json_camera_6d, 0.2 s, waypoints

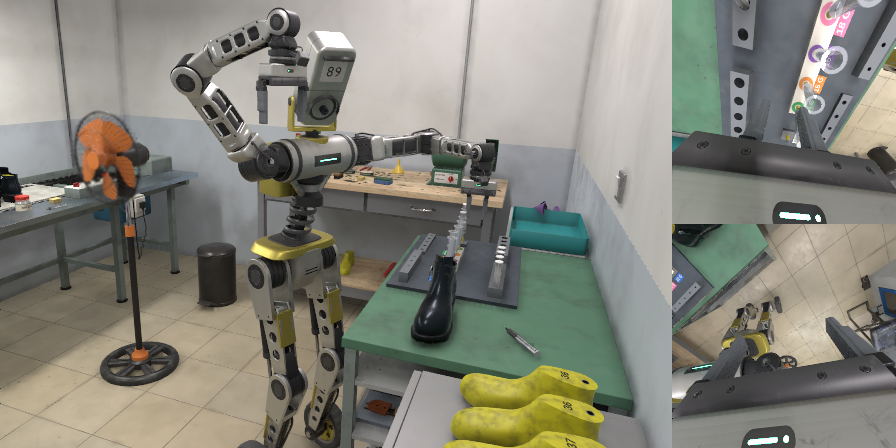R -125 -251 1216, -3 96 28, -67 19 -72, 110. L 469 -30 1725, -3 96 28, -94 -13 32, 38. Base. Camera 624, 4 -96 -28
{"right": {"position": [-0.125, -0.251, 1.216], "rotation": [0.744, 0.214, -0.633, -0.667, 0.188, -0.721], "gripper": 0.110}, "left": {"position": [0.469, -0.030, 1.725], "rotation": [-0.347, 0.257, -0.902, -0.937, -0.127, 0.324], "gripper": 0.038}, "base": [0.000, 0.000, 0.000]}

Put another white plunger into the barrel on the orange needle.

{"right": {"position": [-0.125, -0.251, 1.216], "rotation": [0.744, 0.214, -0.633, -0.667, 0.189, -0.721], "gripper": 0.110}, "left": {"position": [0.501, 0.020, 1.643], "rotation": [-0.347, 0.255, -0.902, -0.937, -0.124, 0.326], "gripper": 0.038}, "base": [0.000, 0.000, 0.000]}
